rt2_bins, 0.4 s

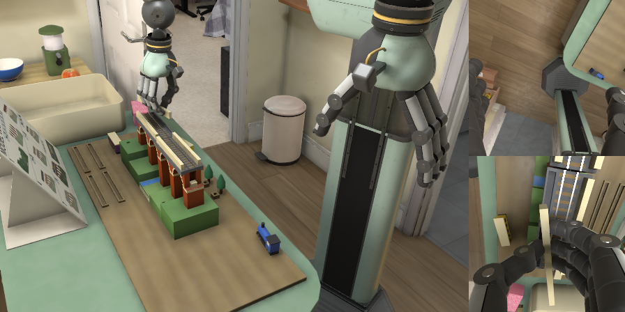R 361 -390 218, 5 -1 -100, 99 -11 5, 2, tips 0 -10 144, 23 9 146, 0 10 146, -23 9 147. L 563 253 444, 0 0 -100, 0 -100 0, 126, tips 0 76 145, 23 -74 147, 0 -74 147, -23 -74 147. Base. Camera 1055 432 729, -66 -54 -53, -65 76 2

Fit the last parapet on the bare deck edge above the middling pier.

0 132 144 120 128 128 91 255 128 128 128 128 128 128 128 128 128 128 128 128 128 128 128 128 128 128 0 128 128 128 128 128 128 128 128 128 128 128 128 128 128 128
